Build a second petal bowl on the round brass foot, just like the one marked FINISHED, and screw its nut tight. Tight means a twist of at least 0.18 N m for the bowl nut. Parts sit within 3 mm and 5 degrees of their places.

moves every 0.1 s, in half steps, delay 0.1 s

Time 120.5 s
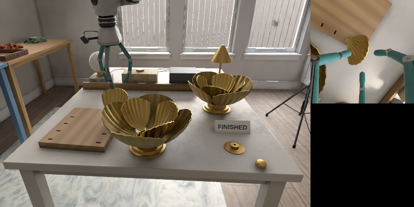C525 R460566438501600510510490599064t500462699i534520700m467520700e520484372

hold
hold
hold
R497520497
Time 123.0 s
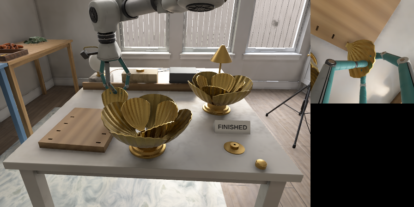C525 R460577435501599511511489599031t500510690i522516700m478516700e521488370

Rt500515492i497489498m503489498
R497500503t500516490i496484497m504485497
R497480503t500517489i495481497m505481496
R497452503500504500500
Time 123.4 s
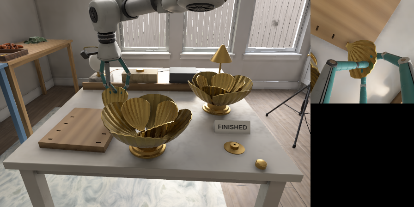C525 R460576435501599511511489599031t500511690i522516700m478516700e521488370

R501414494499524504500
R506388483496550507500
R513384466496582511500t500512495i499497499m501496500
R516396454493604513500i498495499m502493500
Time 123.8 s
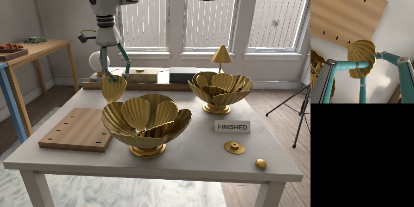C525 R460559432500600510535491593031t500511689i522515700m478516700e525481369

R518418446493620513500t500513495i497492499m503490500
R518432445491626512500t500514493i496487498m504485498
R516444442489628512500t500516491i494483497m505481497
R516452442489628512500t500517489i493480495m507480495e556480447
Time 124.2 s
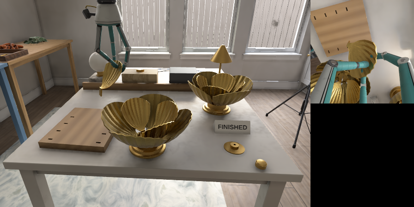C525 R464545422498600507589499546032t500512690i522517700m478516701e532478364

R517460440490628510500
R517466440488630508500
R517472440486630507500
R516478442486630507500
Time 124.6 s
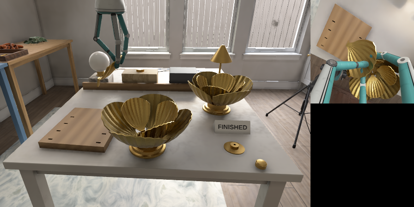C525 R467538411495600503596505472031t500511690i523515700m478515701e538476358

R517486440486630507500
R517490440485630505500
R519498441483630504500e549488433
R519506441483630503500
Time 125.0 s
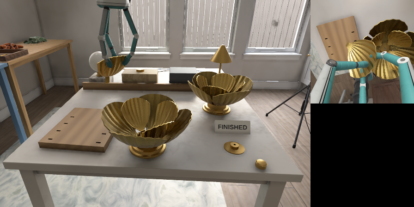C525 R470536399493600500549503413031t500511690i523516700m478515701e544475350

R517516440482630500500
R517524440482630500500
R517540440480628500500
R516556442480626498500
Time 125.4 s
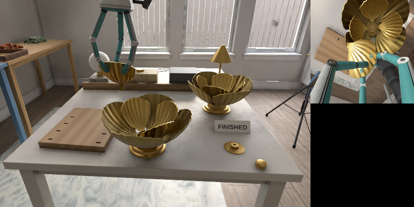C525 R473539389490599496474494404031t500511690i523516700m478515701e549475342

R516582444480618498500
R514602452482604496500
R509610465486578497500
R505606478490550498500e520506453
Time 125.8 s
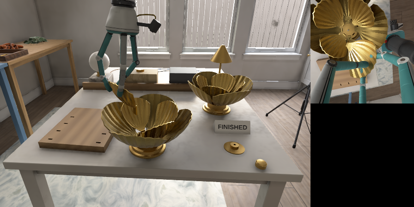C525 R476555379488599493422486439031t500511690i523516700m478515701e553479334

R500584490496526499500
R500560498
R500534502500504500500
hold
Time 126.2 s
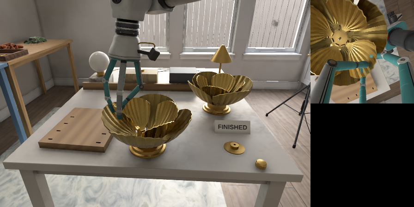C525 R477566378487599492416485449031t500512690i523516700m478515701e553481333

hold
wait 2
R498506502502498500500
R498510500503496503500
R498512500503496503500
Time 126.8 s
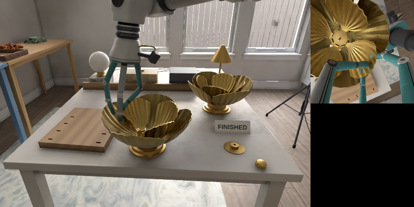C525 R477567378487599493416485448031t500512689i523516700m478515701e553481332

R498514502
R499514504
R499516504
R500516502
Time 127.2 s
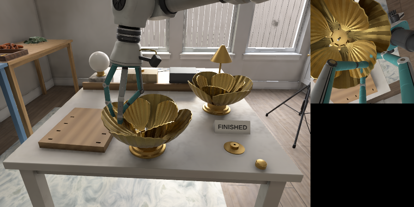C525 R477569378486599494417485447031t500512689i523516700m478515701e553481332

R498516502
R498516502
R497516503t500513494i498496499m502496498
R499516504i497494499m503494497
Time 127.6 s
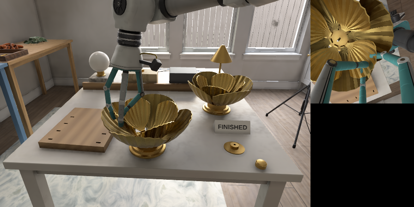C525 R477572377486599494417485447031t500512689i522515700m478515701e553482332

R499516504t500514493i496491498m504491496
R499516504t500515492i494485497m505485496
R499514504t500515491i493480496m506480496
Ri490478495m509479496
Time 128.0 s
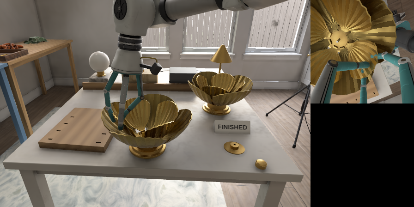C525 R477574378486599494417485447035t500514689i523517700m477517700e553483332

hold
R498504502
hold
hold
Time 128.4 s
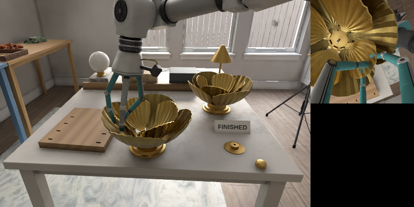C525 R477575378486599494417485447032t500512689i522515700m477516700e553483332

Rt500505498i499498500m501498500
Rt500500501i500499500m500499500
Rt500499500i501500500m499500500
Rt500498500i502500500m499500500
R497502503t500498500m498500500
Rt500497500i503500499m497500499
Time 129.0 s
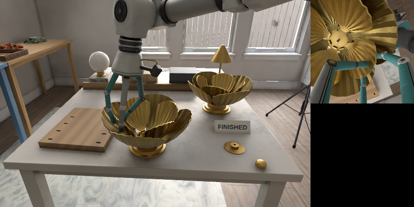C525 R477575378486599494417485447033t500509690i524517701m476517701e553483332

Rt500478505i508502499m492502499
Rt500464508i511504499m490504499
Rt500469507i507503500m493502500
Rt500484504i502501500m498500500
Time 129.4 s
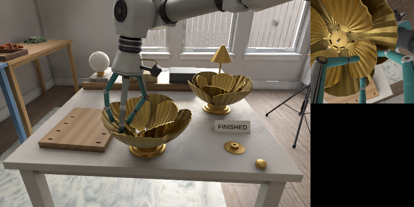C525 R477575378486599494417485447057t500475698i534520700m466520700e553483332

R496504501t500494502i498499500m502498500
Ri497498500m504498500
R489492496i496498500m504497500
R481472492t500499500i496497500m504497500
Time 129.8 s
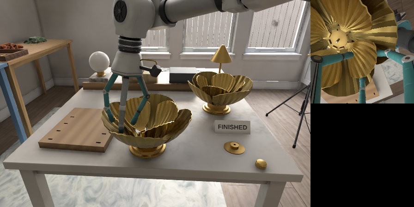C525 R476574377486599494417485447056t500469700i532519700m469518700e553483332

R478454489i496497500m504498500
R480446488
R504444491500500498500
R542446497
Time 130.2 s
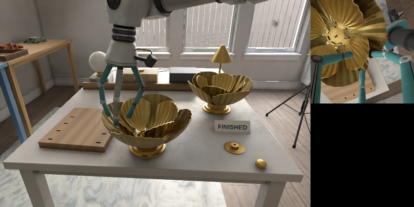C525 R474566375486599494417485447051t500469700i528516700m473516700e553481332

R587454504501500496500
R627464511501500494500
R650476518502500492500
R661486520502500492500
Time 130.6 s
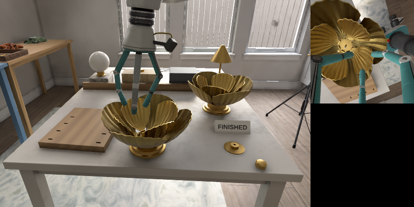C525 R493558376489599495416488447051t500469700i528516700m473516700e559474319

R663498523504500493500
R663506523504500491500
R662516525504500491500
R661526524502500490500
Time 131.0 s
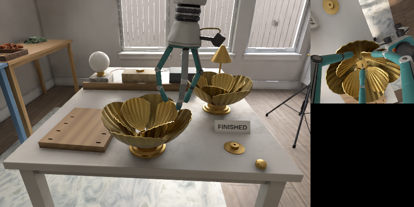C525 R522559380493600497416493446051t500469700i528516700m473516700e562468307

R658540526504500493500
R652554524504500493500
R643572520504500491500
R627594519
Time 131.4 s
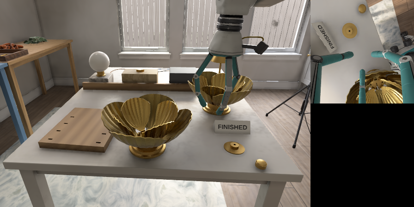C525 R549567384497600499416497446051t500469700i528516700m473516700e562467304

R597606515502500492500
R561608511
R529594506
R509570506
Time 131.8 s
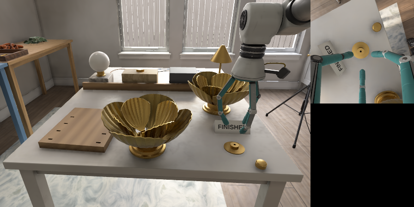C525 R563584385499600499416499446050t500469700i528516700m473516700e561472309

R502546502
hold
R496510501
hold
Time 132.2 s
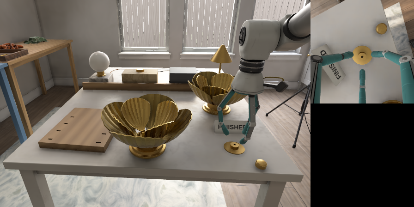C525 R563590385500600500416500446050t500469700i528516700m473516700e561474310

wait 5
R496500501
hold
hold
hold
R495520505t500503500i497498500m503498500
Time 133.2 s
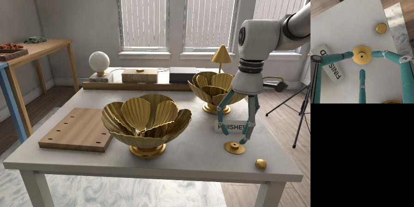C525 R563589385500600500416500446050t500469700i528516700m473516700e561474310

R493536505t500504499i494497499m505497499
R493548505t500513497i483490495m517490495
R495548503t500502499i497498499m503498499
R495540503t500509498i490494497m510494497
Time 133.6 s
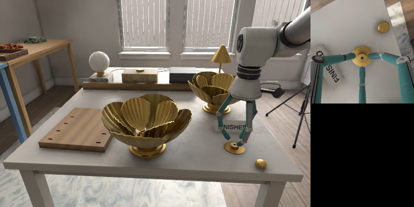C525 R562596386500600500416500446026t500478698i516509697m485509697e560477313

R498530502t500495502i507504503m492504503
Rt500496502i506504502
Ri508505503m491505503
Ri503502500m497502500
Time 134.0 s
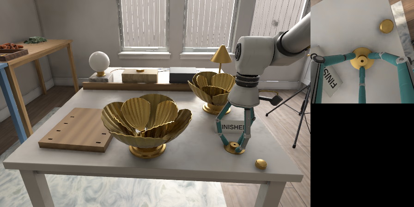C525 R563599386500600500416500446039t500474700i522513700m478513700e560478314

hold
hold
Rt500503500i497498500m503499500
Rt500505500i492496500m507496500
R496502501t500505500i491495500m509495500
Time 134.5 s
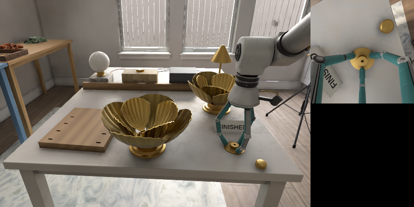C525 R563599386500600500416500446034t500477700i520511699m480512699e560478314

Rt500505500i496498500m504497500
Rt500505500i498498500m503498500
Rt500504498i495497498m504497498
Rt500508497i488493496m511494496
Rm511494496
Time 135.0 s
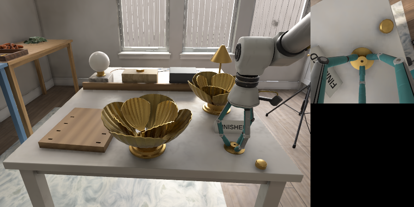C525 R562599386500600500416500446022t500482699i515509699m485508699e560478314

Rt500509498i488493496m511494496
Rt500509497i488493495m512493495
hold
Rm511493496
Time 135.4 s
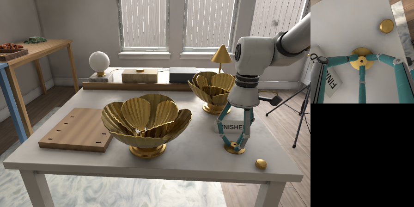C525 R562600386500600500416500446020t500483699i514508699m486508698e560478314

hold
hold
R498476502
R493446503
R483402503
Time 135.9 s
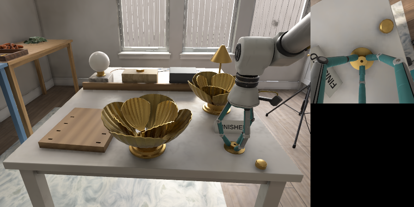C525 R563598386500600500416500446020t500483698i513508699m486508698e560477312

R467370503
R440356504t500510497i487491495m514491495
R411360504t500512496i485489494m516490494
R380380505t500514496i483488493m517489493
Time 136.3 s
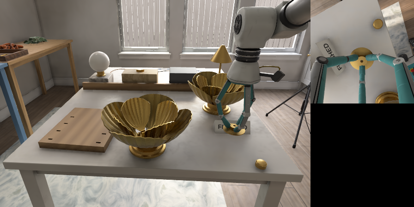C525 R556576386500600500415501447020t500483698i513508699m486508698e562469306

R360402505t500514495
R343430507
R333456505
R327484506
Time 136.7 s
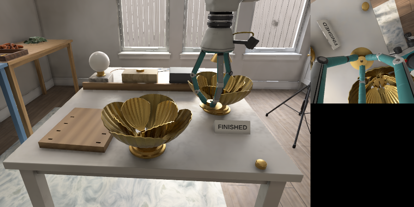C525 R533559386501600500416501446019t500483698i513507699m487508698e561470310

R329510506
R339544506e483534562
R358570504
R395590504
